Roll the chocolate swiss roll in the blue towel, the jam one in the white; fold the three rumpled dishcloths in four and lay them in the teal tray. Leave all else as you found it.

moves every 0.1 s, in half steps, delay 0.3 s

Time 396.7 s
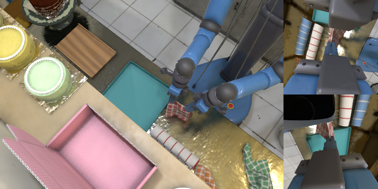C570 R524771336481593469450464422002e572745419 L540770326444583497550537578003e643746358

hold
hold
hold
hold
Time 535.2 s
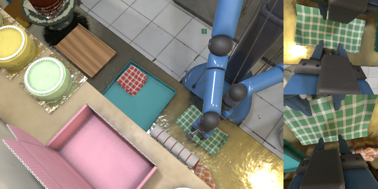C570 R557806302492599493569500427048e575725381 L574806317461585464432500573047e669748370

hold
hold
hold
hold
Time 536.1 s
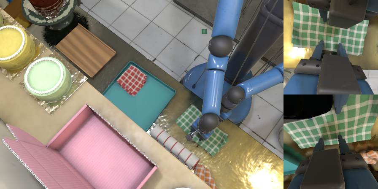C570 R557810302492599493569500427048e575723380 L573809317461585464432500573047e668748370

hold
hold
L500500500
hold
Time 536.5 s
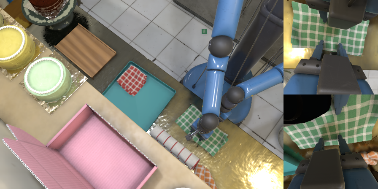C570 R557810302492599493569500427048e575723380 L573809316461585464432500573047e668748370

R500500500500500500476 L500500500500500500476
hold
L500500500
R500500500
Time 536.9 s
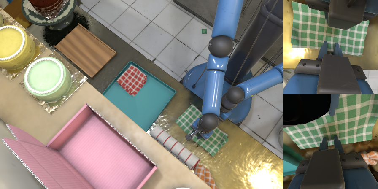C570 R557810302492599493569500427024e575723380 L572809316461585464432500573024e668748370

R500502500 L500502500
R500504500 L498502498
hold
L500500500
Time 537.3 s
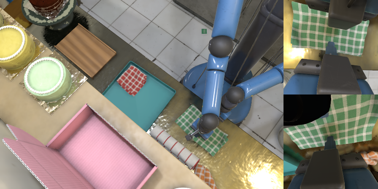C570 R557810302492599493569500427000e575723379 L572809316461585464432500573000e668748369

R500500500
hold
hold
R500496500500500500540 L502498502500500500540
R500492500500500500540 L504494502498500498540
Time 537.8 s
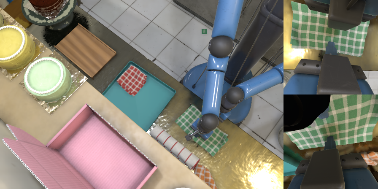C570 R557811302492599493569500427000e574722379 L572810316461585464432500573000e667748369

R500494502500500500540 L502494502498500498540
R500498500500500500540 L500498502500500500540
R500504500500500500535 L498502500500500500540
R500506500 L498504498500500500528
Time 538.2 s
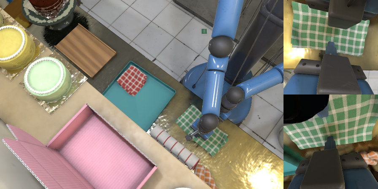C570 R557810302492599493569500427000e574722379 L573809316462585463432500573000e668748370

R500504500 L498504498
hold
hold
hold
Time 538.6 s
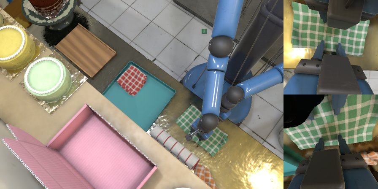C570 R557811302492599493569500427048e574722379 L572809316462585463432501573049e668748369

R500502500 L500500500
R500506500 L498502498
R500508500
R500508500
L500502500
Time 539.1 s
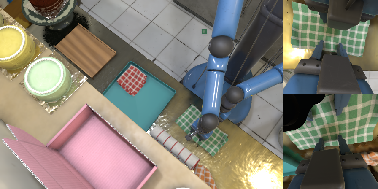C570 R557811302492599493569500427048e574722379 L572810316462585463432501573048e667748369

L498504498
hold
hold
hold
R500508502500500500490 L500504498500500500490
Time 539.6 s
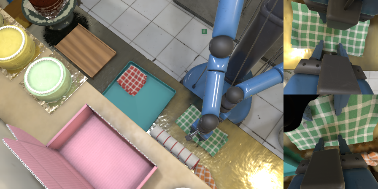C570 R557812302492599493569500427048e574721377 L572810316461585463432501573048e667748369

R500506502500500500490 L498506498500500500490
R500506502500500500490 L498506498500500500490
R500508500 L500504498
R500508500502500500490 L500504498502500498490
R500508502500500500490 L500506498502500498490
R498508502500500500490 L500506498500500500490
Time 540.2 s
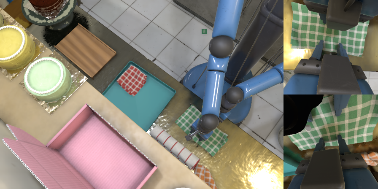C570 R557811302492599493569500427039e574721378 L572810316461584463432500573043e667748369

L500506498500498500490
R500506502500500500490 L500506498500498500491
R500508502
hold
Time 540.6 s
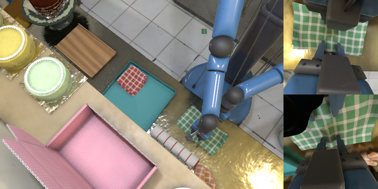C570 R557811301492599493569500427033e574720377 L572810316461585463432500573032e667748369

hold
hold
hold
R500508502500500500490 L500506500500502498490
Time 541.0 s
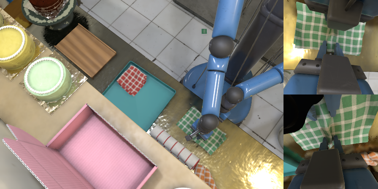C570 R557811301492599493569500427023e574721377 L572810316461584463431500572029e667748369

R500508502500500500490 L500506500500502498490
R500508502502500500490 L500506498502500498493
R500508502502500500492 L500506498502500500493
R500508502500500500493 L500506498500500500495
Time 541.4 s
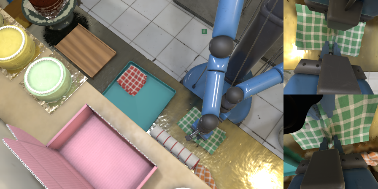C570 R557811301492599492569500427023e574721378 L572810316461584463431500573013e667748369

R500508502500500500495 L500506500500500498495
R500508502500500500495 L500506500500500498495
R498508502500500500495
hold
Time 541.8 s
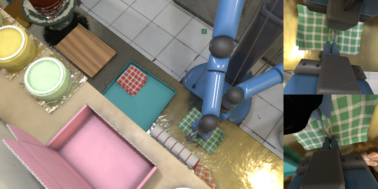C570 R557812301492599493569500427009e574720377 L572810316461584463431500573010e667748369

hold
R500500502 L500498498
R500492502 L500490498
R500480500 L500478500
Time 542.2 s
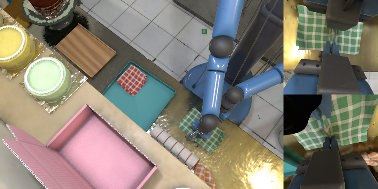C570 R557811302492599493569500427008e574720377 L572810316461584463431501573009e667748369

R500470502 L500470502
R502466502 L502466502
R502468504 L502466502
R502468504 L502468502
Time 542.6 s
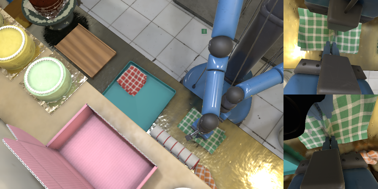C570 R557809302492599493569500427008e575723380 L572807316462585463431501573009e667749369

R502470504500502500500 L502470504500502500500
R500472504500504500500 L502472504500504500500
R500476506500504500500 L502476502500504500500
R500480506 L502480502
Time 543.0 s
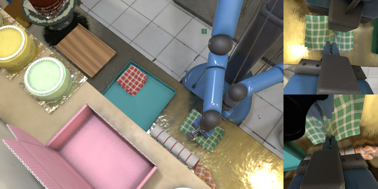C570 R557801302492599493568500427008e575726383 L572799316462585463432501573009e668748370

R502486502500502500500 L502486502500502500500
R500492500 L500492502
R500498500
hold
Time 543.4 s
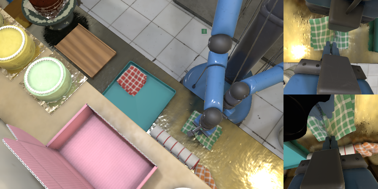C570 R557796303492599493567500425008e576728386 L573795317461585464433501575009e669748370

hold
R498484502500506498500 L500484498500506500500
R496466506498512498500 L502466498498512498500
R494454508496518498500 L502454498496518498500
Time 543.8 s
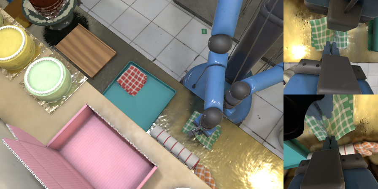C570 R557796303492599493566500425008e576728386 L573794317461585464434501575009e669748370

R492448510496524496500 L502448496496524498500
R490450510496526496500 L502450496496526496500
R490460512496526496500 L500458496494526496500
R490470512494528496500 L498468494492526496500
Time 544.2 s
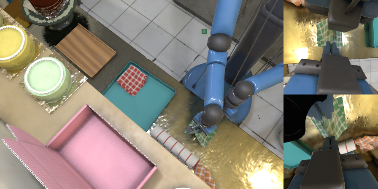C570 R556788305493599492558497418008e576730388 L573786316458585467443503582009e669748370

R490474512492528496500 L498474494492528496500
R490474512492528498500 L498476496492528496500
R490478512490528498500 L496478494490528498500
R490480512490528498500 L496480492490528498500
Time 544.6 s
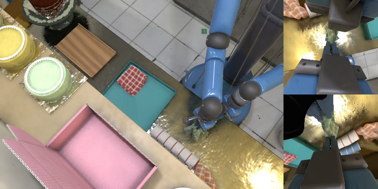C570 R554780307494599489539492408007e575732391 L573778315454584472461508592009e667748370

R490482514490528498500 L496482492490528498500
R490484512490528498500 L494484494488528498500
R490488512490528498500 L494488492490528498500
R492492510490528500500 L494490492490528500500
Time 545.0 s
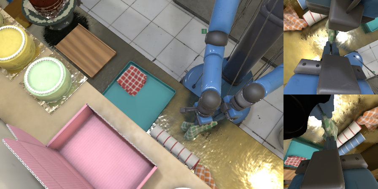C570 R552775310492598483518485403003e574735395 L572773314450584477482516597009e665749369

R494494510490528500500 L494492492490528500500
R494494510492528500500 L494496492492528500500
R494494510492530502500 L494496492492528500500
R494498510492530502500 L492496490492528502500
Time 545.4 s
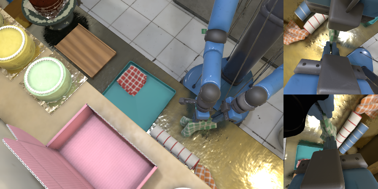C570 R550772312489597477497477403003e575737400 L571771312446582481503524597009e663749368

R494498508492528502500 L492496490492528502500
R496496508492528502500 L492498490492528502500
R496498508492528504500 L490498490492528502500
R496498508492528504500 L490498488492528504500
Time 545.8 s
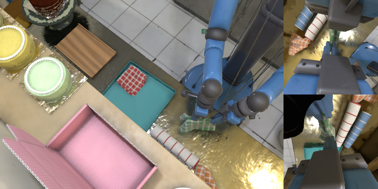C570 R549771315483595474476470408003e576740404 L569770310442581489524530592009e661749366

R498498508492528504500 L490498488492528504500
R498498506494526504500 L490498488494526504500
R498498504494524504500 L490498488494524504500
R498500504496520502500 L494500492496518502500
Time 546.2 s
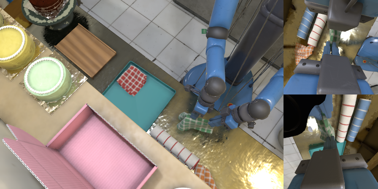C570 R548771316474593473457464417003e578741406 L567770308439579497542536583009e658748362

R498500504498514502500 L496498494496512502500
L498498498
L500500500500502500500
hold
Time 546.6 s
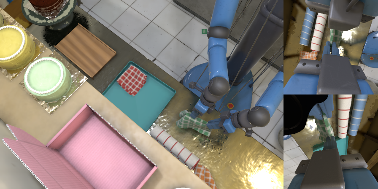C570 R548771317468591474445460427003e579741407 L565769305437577504554540574009e655748358

hold
hold
B500498500
B500490500
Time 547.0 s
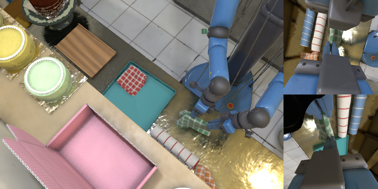C570 R548771317467591475444460427003e580741407 L565769305437577505556541572009e654748358

B501476500
B501462500
B501453500
B501449500
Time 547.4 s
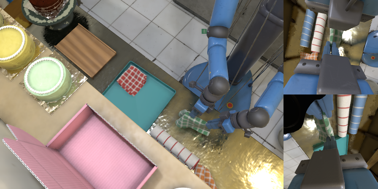C570 R546771318467591475445460427003e578741408 L563769306436577505556541572009e653748359

L494498506 B501451500
B501459500
B500471500
B500485500
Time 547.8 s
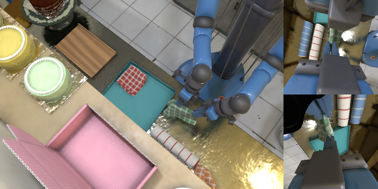C570 R530771334467591475444460427003e564741421 L547769322437577505556541572009e639748372

B502493500
B508488500
B515475500
B521461500
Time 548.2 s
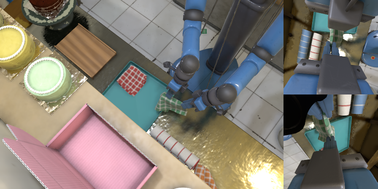C570 R521771342467591474444460427003e554741431 L538769330437577505556541572009e628748381

B525453499
B526450499
B524454499
B520463500
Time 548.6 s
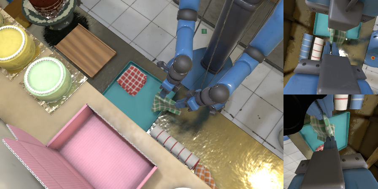C570 R510771343466591475445460427003e543741433 L527769331436577505555541572009e618748384

B514476500
B506490501
hold
hold
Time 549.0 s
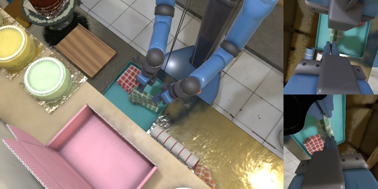C570 R486771351468591475444460428003e521741440 L502770339437578505556541572009e595748390

hold
hold
hold
hold
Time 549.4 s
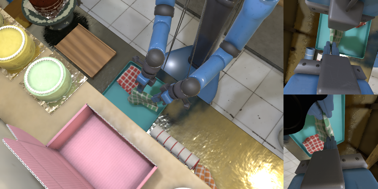C570 R487771350467591475444460427003e518741440 L504769338436577505556541572009e593748391

hold
hold
hold
hold
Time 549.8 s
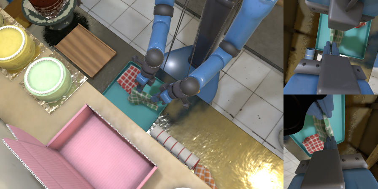C570 R485771351467591475444460427003e518741440 L502769339437577505556541572009e593748391

hold
hold
hold
hold
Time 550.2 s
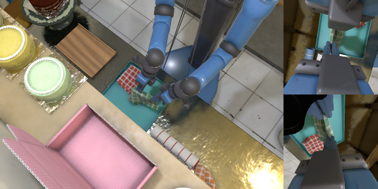C570 R486771350467591475444460427003e518741440 L503769338437577505556541572009e593748391

hold
hold
hold
hold
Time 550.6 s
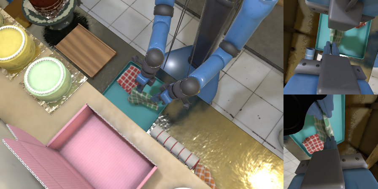C570 R486771350467591475444460427003e518741440 L503769338437577505556541572009e593748391

hold
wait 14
B499502500
B496508500
B490517500
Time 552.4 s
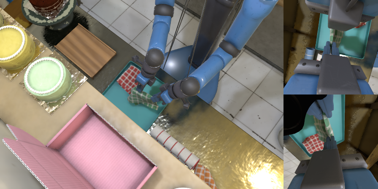C570 R486771350467591475444460427003e518741440 L503769338437577505556541572009e593748391

B485525500
B482532500
B480536500
B479538500
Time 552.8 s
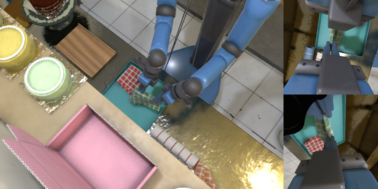C570 R490771349468591475444460427003e522741439 L507770337437578505556541572009e596748390

B479537500
B481534500
B484528500
B487522500
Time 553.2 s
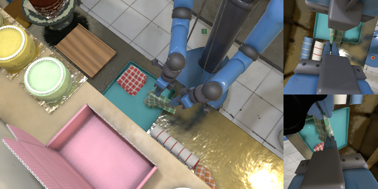C570 R510771344467591475444460427003e539741435 L527769332436577505556541572009e614748385

B492514501
B497506501
B500504500
B501508499
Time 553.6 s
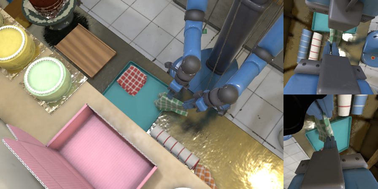C570 R523771341467591475444460427003e554741431 L540769329436577505556541572009e628748382

B500510500
hold
hold
B500502500
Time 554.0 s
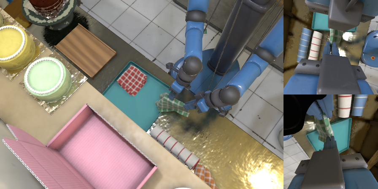C570 R524771340467591475444460427003e556741430 L541769328437578505556541572009e631748380

B500503500
B500503499
B500504500
B500506500
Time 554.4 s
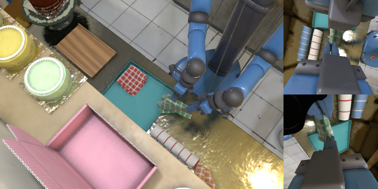C570 R526771338467591475445460427003e558741428 L543769326436577505556541572009e632748379

B500507500
B500508500
B500508500
B500509500
